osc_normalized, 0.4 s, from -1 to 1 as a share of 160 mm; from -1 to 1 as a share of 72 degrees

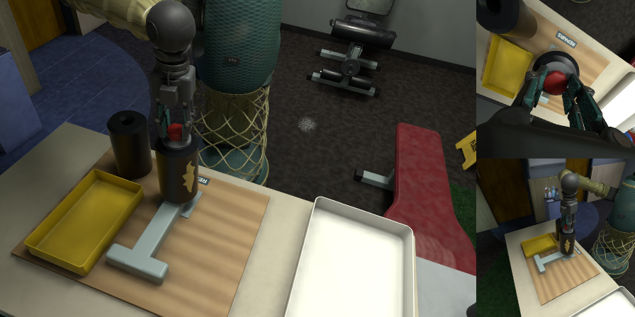R 848 -91 288, 1 0 -100, 5 100 0, 39. Camera 1414 43 778, -71 2 -71, -7 99 9

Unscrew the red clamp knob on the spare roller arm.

[0.006, 0.001, 0.001, 0.000, -0.001, 0.426, 0.10]
